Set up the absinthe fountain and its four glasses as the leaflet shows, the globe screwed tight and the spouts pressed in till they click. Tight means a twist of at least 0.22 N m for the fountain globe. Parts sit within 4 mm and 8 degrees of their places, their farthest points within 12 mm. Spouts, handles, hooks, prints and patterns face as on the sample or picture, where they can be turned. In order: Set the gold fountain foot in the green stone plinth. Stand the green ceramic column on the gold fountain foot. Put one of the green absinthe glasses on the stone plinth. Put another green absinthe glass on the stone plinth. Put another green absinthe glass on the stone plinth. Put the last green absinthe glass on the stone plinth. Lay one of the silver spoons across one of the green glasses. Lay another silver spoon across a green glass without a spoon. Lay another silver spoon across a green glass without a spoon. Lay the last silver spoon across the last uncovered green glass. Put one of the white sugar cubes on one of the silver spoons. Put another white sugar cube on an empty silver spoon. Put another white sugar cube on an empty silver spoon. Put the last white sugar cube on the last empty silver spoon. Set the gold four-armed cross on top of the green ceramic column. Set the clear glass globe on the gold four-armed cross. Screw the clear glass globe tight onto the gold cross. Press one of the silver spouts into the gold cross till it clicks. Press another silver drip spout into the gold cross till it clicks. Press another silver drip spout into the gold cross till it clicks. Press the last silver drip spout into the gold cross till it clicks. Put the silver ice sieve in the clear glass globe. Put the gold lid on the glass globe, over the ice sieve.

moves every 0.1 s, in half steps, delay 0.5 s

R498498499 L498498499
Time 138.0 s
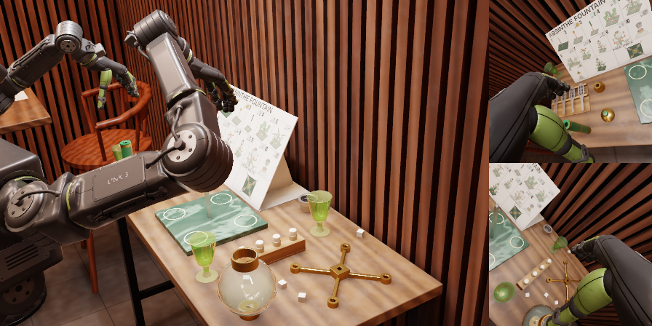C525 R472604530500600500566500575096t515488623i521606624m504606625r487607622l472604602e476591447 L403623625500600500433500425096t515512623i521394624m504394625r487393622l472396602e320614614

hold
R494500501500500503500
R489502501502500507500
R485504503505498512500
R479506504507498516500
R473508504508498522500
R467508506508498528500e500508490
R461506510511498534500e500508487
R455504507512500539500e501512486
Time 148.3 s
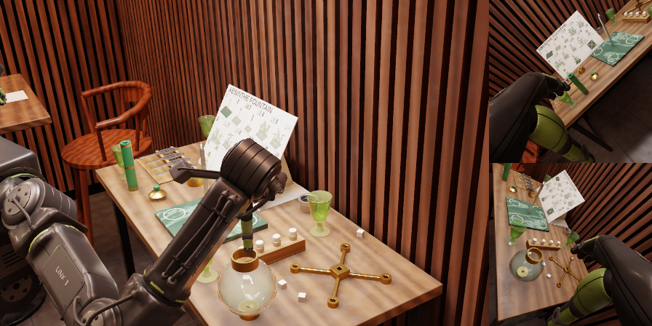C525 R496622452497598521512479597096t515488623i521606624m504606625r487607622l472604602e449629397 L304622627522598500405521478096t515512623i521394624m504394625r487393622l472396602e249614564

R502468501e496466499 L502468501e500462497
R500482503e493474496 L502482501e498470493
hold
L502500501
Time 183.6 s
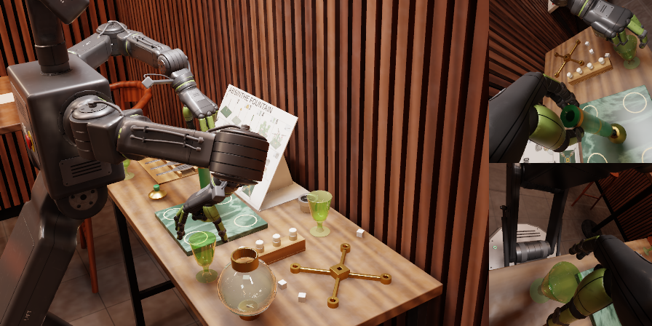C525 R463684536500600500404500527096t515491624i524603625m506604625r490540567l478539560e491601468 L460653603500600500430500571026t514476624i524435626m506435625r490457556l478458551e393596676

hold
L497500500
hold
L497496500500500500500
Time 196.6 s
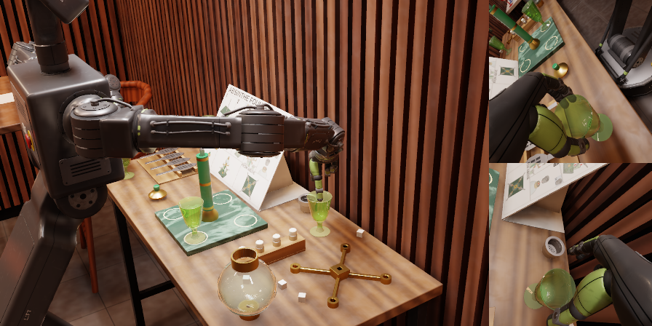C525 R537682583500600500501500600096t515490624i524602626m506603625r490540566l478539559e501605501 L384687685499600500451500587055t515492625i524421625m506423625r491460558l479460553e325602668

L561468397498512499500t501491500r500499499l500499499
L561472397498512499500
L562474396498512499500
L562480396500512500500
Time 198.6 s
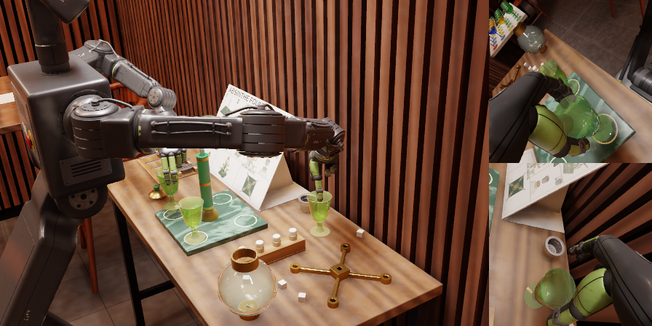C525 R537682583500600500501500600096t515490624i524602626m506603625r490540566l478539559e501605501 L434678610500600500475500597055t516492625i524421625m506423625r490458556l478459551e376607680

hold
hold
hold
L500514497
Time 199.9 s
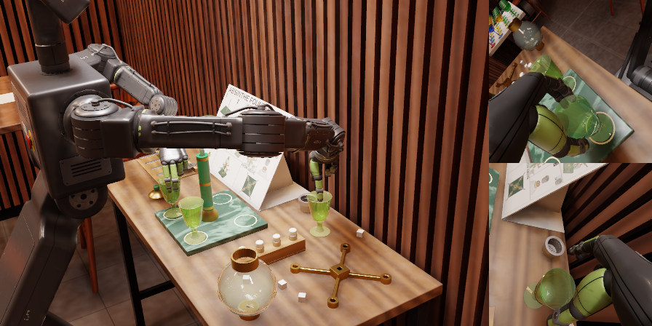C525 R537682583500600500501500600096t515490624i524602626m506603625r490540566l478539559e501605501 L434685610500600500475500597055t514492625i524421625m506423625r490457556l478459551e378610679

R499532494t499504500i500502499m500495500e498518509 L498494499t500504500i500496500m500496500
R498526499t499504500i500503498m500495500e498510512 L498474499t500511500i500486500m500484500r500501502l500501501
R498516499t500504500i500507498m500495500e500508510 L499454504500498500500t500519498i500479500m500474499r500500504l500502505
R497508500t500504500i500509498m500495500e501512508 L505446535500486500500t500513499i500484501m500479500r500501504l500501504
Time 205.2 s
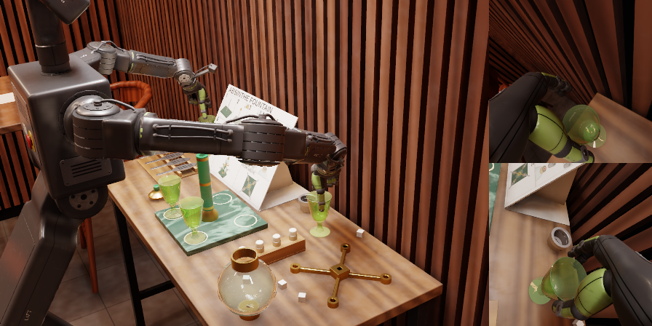C525 R538691581500600500501500600068t515507625i523597626m506585626r490543556l478542551e500610501 L451679744521598499499499400096t515509624i524397625m506397625r490460566l479461560e379608680

hold
hold
hold
hold
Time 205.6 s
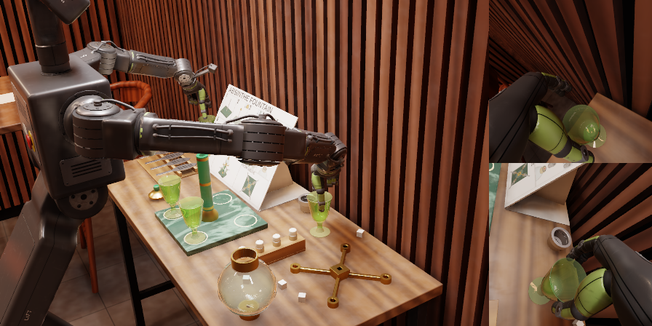C525 R538691581500600500501500600064t515507625i523586627m506585626r490543556l478542551e500610501 L451679744521598499499499400096t515509624i524397625m506397625r490460566l479461560e379608680

Rt500499500i501501499m500495500r500497510l501497509
hold
Ri500500499m500495500
Rt500499500i500496500m500494500
Rm500499500
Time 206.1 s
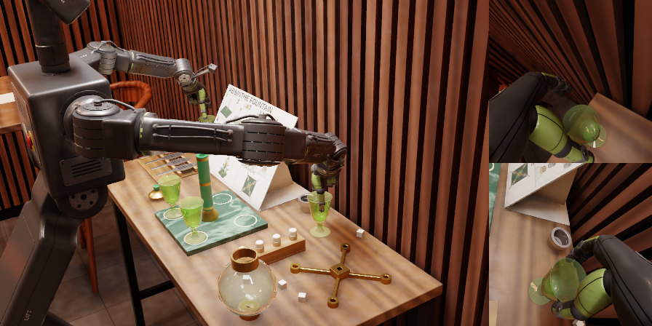C525 R538691581500600500501500600064t515507625i523586627m506585626r490543556l478542551e500610501 L451679744521598499499499400096t515509624i524397625m506397625r490460566l479461560e379608680

Ri500495500
Ri500496500
Ri500495500
Ri500495500
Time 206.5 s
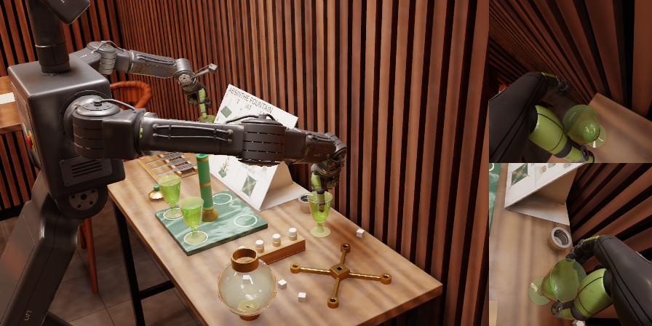C525 R538691581500600500501500600063t515506625i524586625m506581626r490540565l479539560e500610502 L451679744521598499499499400096t515509624i524397625m506397625r490460566l479461560e379608680

Ri500495500
Rt501502500i500499500m500498499
Rt501507500i500498499m500496499r500500499l500501498
Rt501510500i499497499m500495499r500500497l501500497
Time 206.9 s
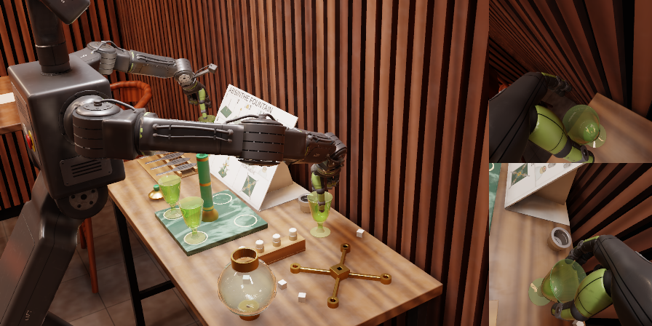C525 R538691581500600500501500600060t515505625i524580626m506580626r490540566l479539560e500610502 L451679744521598499499499400096t515509624i524397625m506397625r490460566l479461560e379608680

hold
Rt500509500i499495500m500495499r500500497l501500497
Rr500500497
Rl500500497
Rr500500497l500500498
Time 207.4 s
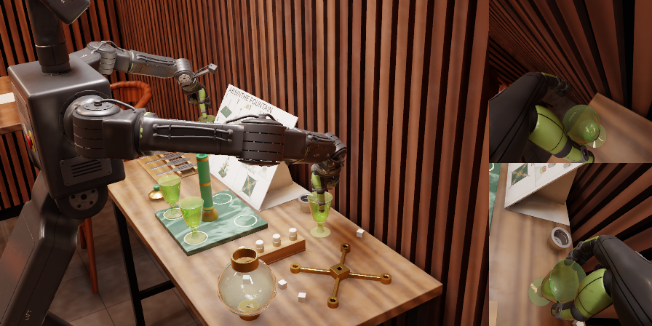C525 R538691581500600500501500600058t515506625i524578625m506579625r490541565l479539559e500610501 L451679744521598499499499400096t515509624i524397625m506397625r490460566l479461560e379608680

hold
R496490499i500495499r500501497l500501498
R487478500
R468470507500500500500
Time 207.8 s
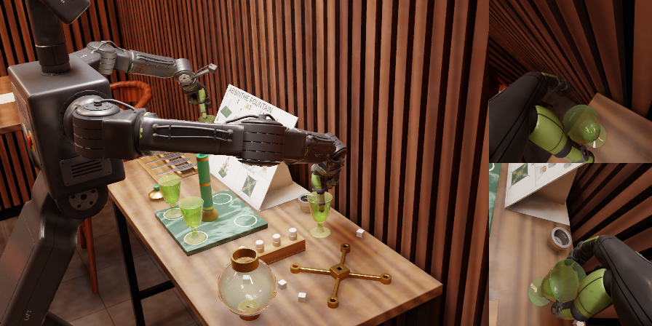C525 R538691581500600500501500600057t515506624i523578626m506579625r490540561l479539555e500610501 L451679744521598499499499400096t515509624i524397625m506397625r490460566l479461560e379608680

R439470515r500501498l500501499
R413470522
R396468526e501434511
R388470527499500502500t500509500r499501499l500501499e499434520
R384472529e498454522
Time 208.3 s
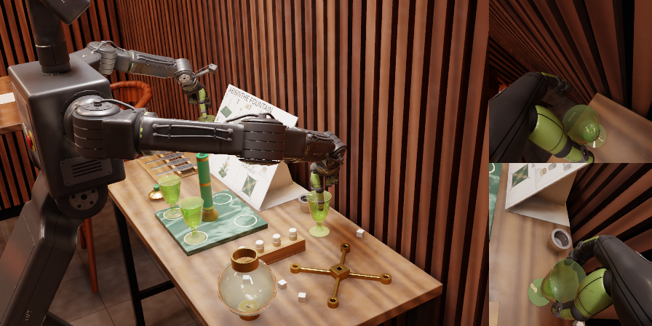C525 R536688581500600500501500600057t515506624i524578625m506579625r490541558l479540553e501607500 L451679744521598499499499400096t515509624i524397625m506397625r490460566l479461560e379608680

R383480526e499482517
R387484524e500500518
R404496520
R427508513
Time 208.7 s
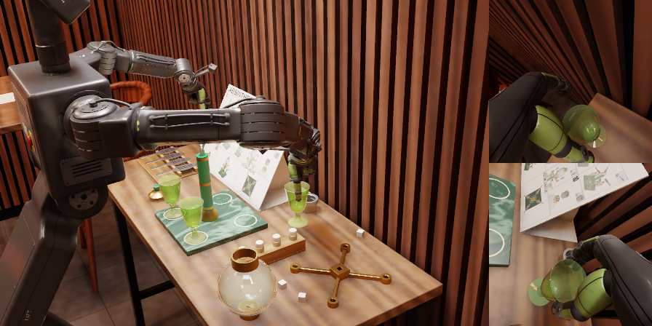C525 R517682587500600500501500600057t515506624i524578625m506578625r490542556l478541552e501593501 L451679744521598499499499400096t515509624i524397625m506397625r490460566l479461560e379607680

R455510507
hold
hold
R500496497
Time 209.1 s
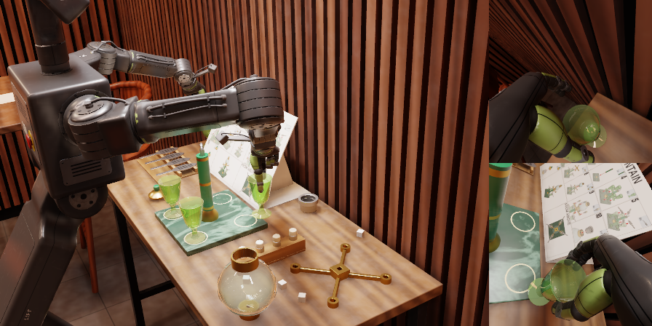C525 R493678593500600500500500600057t515506624i524578625m506579625r490542556l478542551e501592504 L451679744521598499499499400096t515509624i524397625m506397625r490460566l479461560e379608680

hold
hold
R501512498500500497500
R504526501501500496500
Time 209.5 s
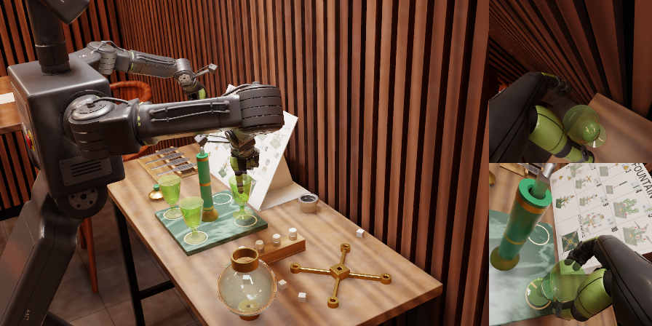C525 R485680595500600500501500600057t515506624i524578625m506579625r490542556l478542551e501595505 L451679744521598499499499400096t515509624i524397625m506397625r490460566l479461560e379608680

R503528500
R501518498
R497506497501500498500
R497500497
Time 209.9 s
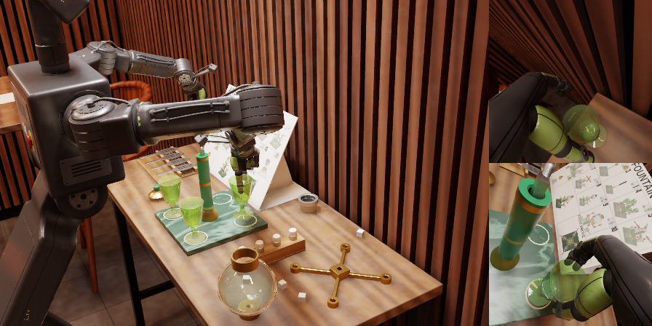C525 R486680595500600500501500600057t515506624i524578625m506579625r490542556l478542551e501596506 L451679744521598499499499400096t515509624i524397625m506397625r490460566l479461560e379608680

hold
R500500497
R500502497t500507500i500497500m500497500 L500500497t500492501i500506501m500505500
Rt500502500i500499500m500499500 L498512496i500507501
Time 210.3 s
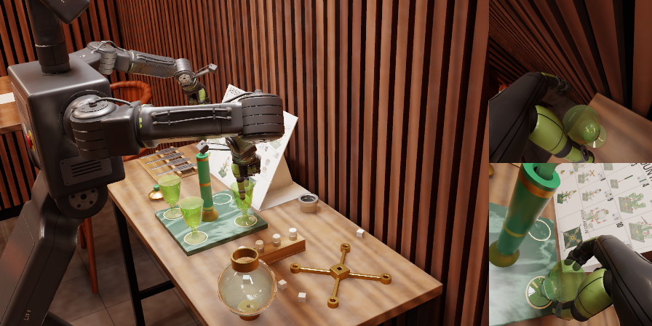C525 R486686596502600500501500600057t515506624i524577625m506578625r490542556l478542551e501600506 L451679744521598499499499400096t515509624i524397625m506397625r490460566l479461560e379608680

R498500496t500499500i500501500m500501500 L496526492m500505500
Rt500497500i500503500m500503500 L498532493t500495500i500504500m500505500
R498494499t500495500i500505500m500506500 L498530496i500504500m500505500
R498476499t501487500i500518500m500518500r500500503l501498504 L498524496t500496500m500505500
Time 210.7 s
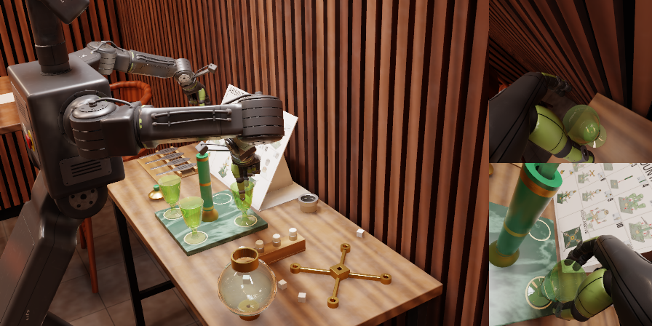C525 R486686596503600501501499600057t514506624i524577625m506578625r490542556l478542551e501600506 L451679744521598499499499400096t515509624i524397625m506397625r490460566l479461560e379608680

R502454491t501492500i500516500m500515500r500499504l500499503 L498516496t500496500i500504500m500505500
R512448463500496503500t501498500r500498507l501498506 L500506497t500496500m500505500
R523454431501492506500r500500504l500500503e492454431 Lt500496500i500504500m500505500
R532462413499488507500r500500504l500500503e487474412 Lt500496500i500504500m500505500
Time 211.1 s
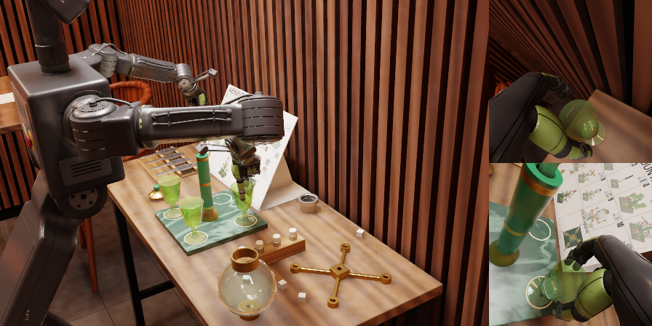C525 R486686595502600501501499600061t514504624i524579625m506580625r490542556l478542551e501600506 L451685744521598499499499400080t515500625i524405626m506404625r490460566l479461560e380611679

R536468408500484510500m501500500r500500502l500500502e481508400 Lt500496500m500505500
R539470402498478512500r500500502 Lt500496500i500504500m500505500
R541468396497474513500r500500502 Lt500496500i500504500m500505500
R542468395497472516500l501500501 Lt500496500i500504500m500505500
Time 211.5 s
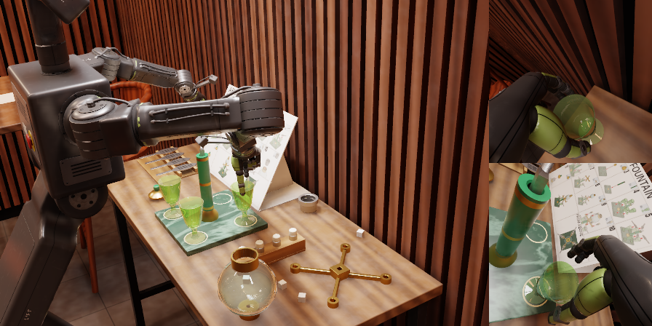C525 R488677591501600501499499600084t515496625i524596625m506596625r490541561l478540556e500591497 L451689744521598499499499400071t515495625i524410626m506410625r490460566l479461560e381612679

R543470393496472517500r500499501 Lt500501500i500504500m500505500
R543472393495472516500r500499501e477504458 Li500504500m500505500
R543472393494474513500 Lt500499500i500499500m500501500
R539474395494478511500 Lt500492500i500500499m500501500r500500499l500500499
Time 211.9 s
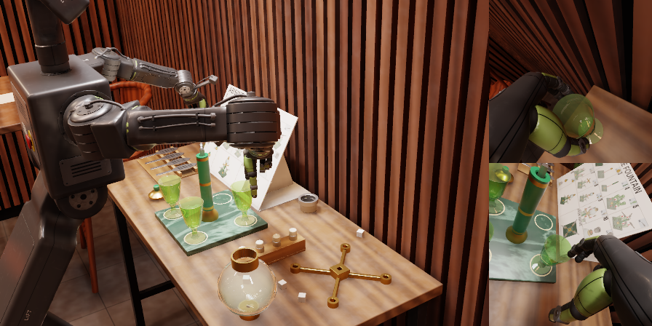C525 R496671570494600499486500599083t515498625i524596625m507596625r490541564l478540558e495595475 L451689744521598499499499400061t515491625i524414626m506416625r490460566l479461560e381612679

R534478399492480509500 Lt500488499i500501499m500502499r500500497l500500497
R527486413494484508500 Li500503500l501500497
R520496434495490506500 Li499505500m500506499r500500497
R512500460 Li499506500r500500497l501499498
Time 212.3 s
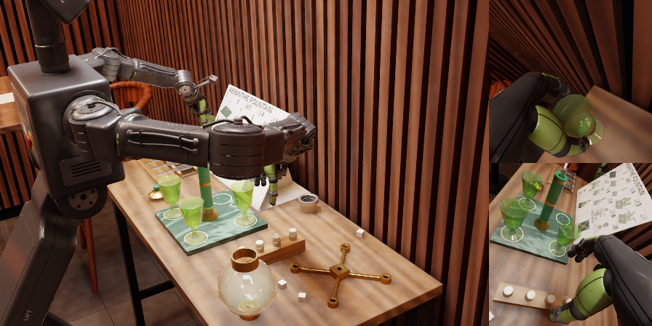C525 R505665547483598495467499594083t515498625i524596625m507596625r490540566l479539559e489597464 L451689744521598499499500400058t515492625i524418626m506421625r490460566l479461560e381612679

R503500484497498500500 Ll500500498
Li500505500r500500497l500500498
Lr500500497l500500498
hold
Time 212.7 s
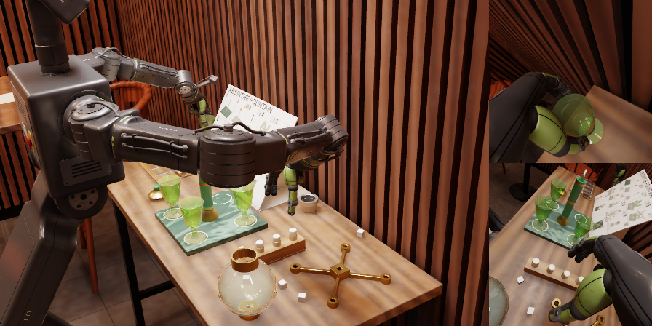C525 R512661527478597490455499590083t515498625i524596625m507596625r490540566l479540559e486598460 L451689743521598499499500400056t515488624i524416625m506419625r490460563l479461557e381613679

Lr500499497l500499498
hold
L497496500
Lr499499499l500499499
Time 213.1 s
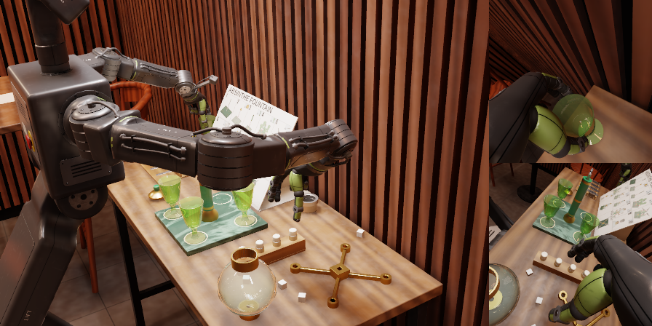C525 R513661524477597488454500589083t515498625i524596625m507596625r490540566l479540559e486599459 L451689743521598499499500400055t515489624i524418625m506420625r490460560l479460555e381613679

hold
hold
Lt501490500r500499499l500499499
Rt500499500i498502500m499491499
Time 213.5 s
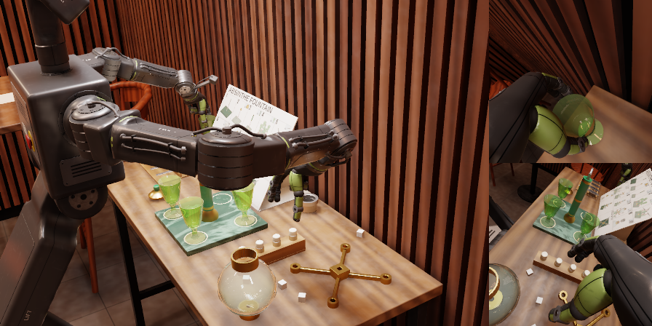C525 R513661524477597488454500589083t515498625i524596625m507596625r490540566l479540559e486599459 L451689744521598499499500400055t515489624i524418625m506420625r491459557l479459552e381612679

Rt500495500i495505500m498472490
Rt500492499i493508499m499454469
Rt500492498i493507498m500458455
hold
Rm501493482
Rm500498493
Rm500500495
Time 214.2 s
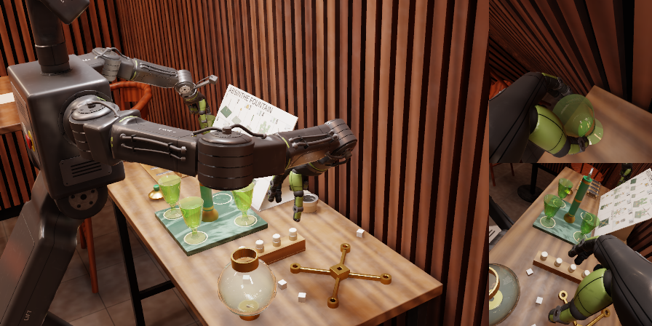C525 R513661524477597488454500589079t515494625i521600625m505577620r490540566l479540559e486599459 L451689744521598499499499400055t515489625i524418625m506420625r490458556l478458551e381613679

hold
hold
hold
hold
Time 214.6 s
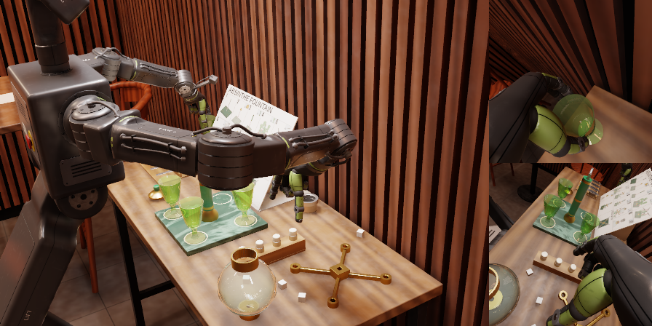C525 R513661524477597488454500589071t515488623i515605623m506543579r490540566l479540559e486599459 L451689744521598499499499400055t515489625i524418625m506420625r490458556l478458551e381613679

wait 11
L497494497
L495484491
L491472480
L484466453501504498500
L475466426500508500500
L470468403500510500500e428474506
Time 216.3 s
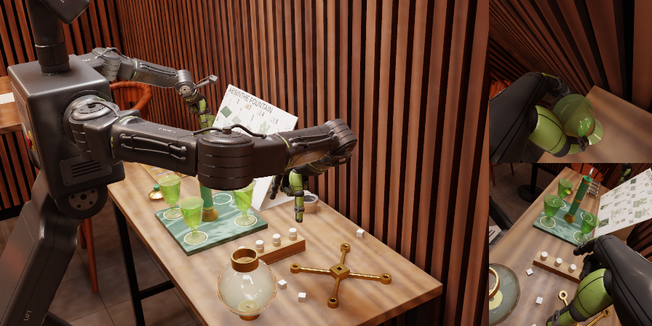C525 R513661524477597488454500589072t515488623i515606623m506543574r490540566l479540559e486599459 L451689744521598499499499400055t515489625i524418625m506420625r490458556l478458551e381612679

Re503492505 L473468390500512500500e432472501
L478470381500514500500
R501498498 L485474379499516502500
L493478378497518500500
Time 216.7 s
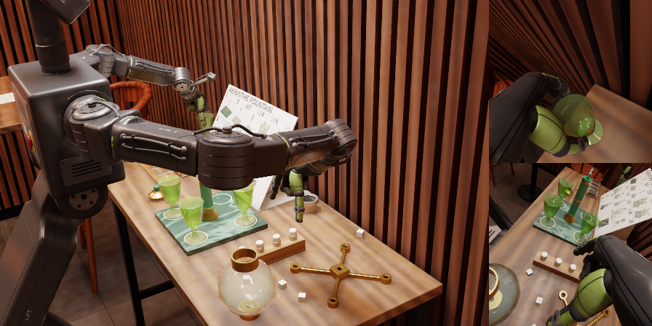C525 R513661524477597488454500589072t515488623i515606623m506543574r490540566l479540559e486599459 L448683734521598499496500400055t515489625i524418625m506420625r490458556l478458551e371608680

L502480378497520500500
L510486377499520502500
L518490377499520502500e529500503
L525492381500518500500e542498506
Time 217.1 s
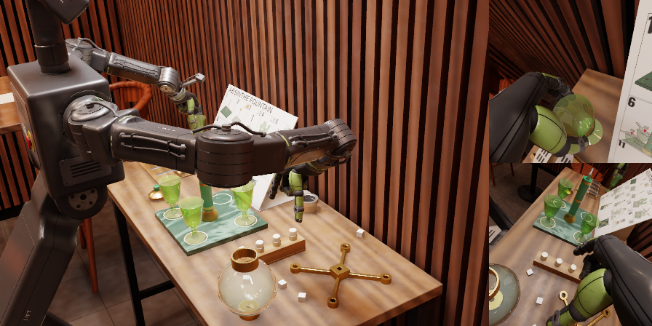C525 R513661524477597488454500589072t515488623i515606623m506543574r490540566l479540559e486598460 L443678713521598499488501401055t515489625i524418625m506420625r490458556l478458551e357604680

L532494384498518499500
L538500384497518500500
L542500385499518502500
L547502386500518500500e600512491
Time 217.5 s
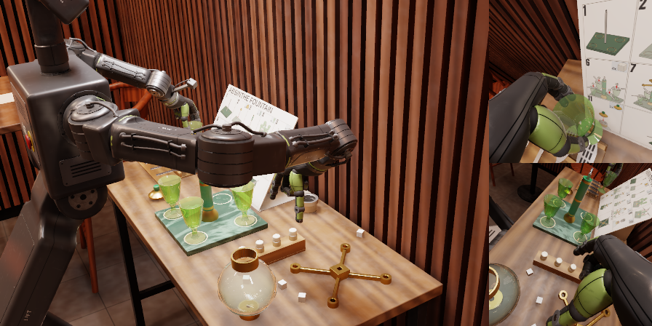C525 R513661524477597488454500589072t515488623i515606623m506543574r490540566l479540559e486597460 L444675687520598495475501403055t515489625i524418625m506420625r490458556l478458551e357604680

L551504390500516500500e610512482
L551508397498514499500e607516474
L547510404497510500500
L536508424499508502500t502490499r500499500
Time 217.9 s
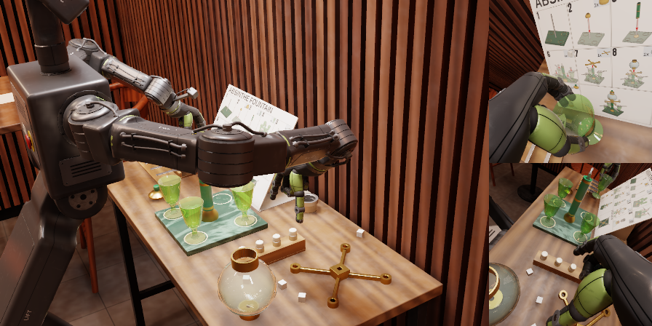C525 R513661524477597488454500589072t515488623i515606623m506543574r490540566l479540559e486597460 L453675659519598492460500408055t515489625i524418625m506420625r490458556l478458551e372606680

L523506447500506500500
L510504475
L501500493
hold
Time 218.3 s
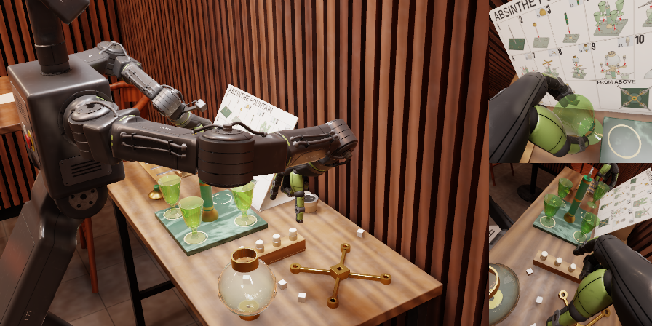C525 R513661524477597488454500589072t515488623i515606623m506543574r490540566l479540559e486598460 L464677636518598490451500413055t515489625i524418625m506420625r490458556l478458551e395610675

hold
hold
Lt500491500
hold
